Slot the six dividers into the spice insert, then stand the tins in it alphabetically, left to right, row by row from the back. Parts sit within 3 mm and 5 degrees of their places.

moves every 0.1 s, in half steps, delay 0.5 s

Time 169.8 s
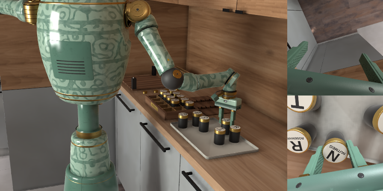C517 R596653632500600500430500571047e531592604 L368578769500600501402500521110e319527715

R444480574500490500500e498504504
R437494583502488500500e497510512
R437502583502486502500e503510516
R437504583502486502500e508510521
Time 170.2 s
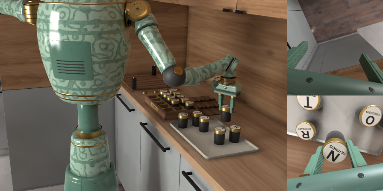C517 R595637634501600500428501570047e532588599 L368578769500600501402500521110e319527715

R437502583502488502500e512510525
R437502583500488502500e516510531
R437502585500488500500
R437502583502488500500
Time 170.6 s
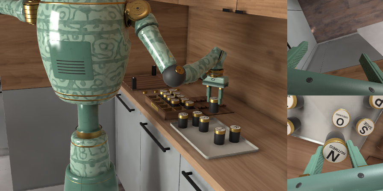C517 R582633650501600499423501563047e532588599 L368578769500600501402500521110e319527715

R437502583502486502500e518514550
R437502583502488502500e516516557
R442502580502490500500e515516561
R453502564e510514551
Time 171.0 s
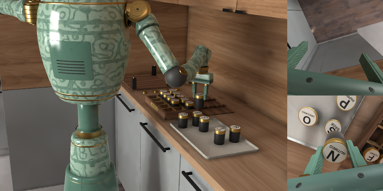C517 R568634668500600499417501556047e534590604 L368578769500600501402500521110e319527715

R466500545e505508539
R482500523e500504520
R496500506500498500500e498502506
hold
